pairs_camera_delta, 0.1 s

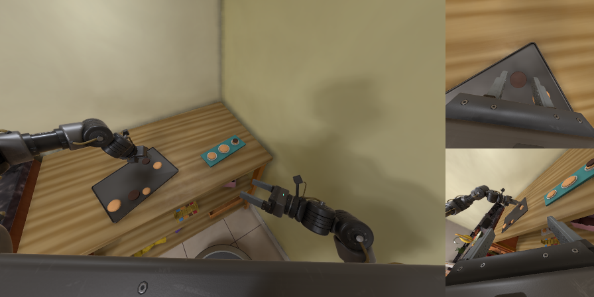R 97 140 522, -85 -28 45, 50 -14 86, 110. L -400 44 749, -5 27 96, 99 -8 7, 50. Base. Camera 648, 0 -64 -77

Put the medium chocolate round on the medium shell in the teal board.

R: position x=+0 y=+0 z=+0 | L: position x=+0 y=+4 z=+5 | base forward=+0 left=+0 turn_left=+0.0
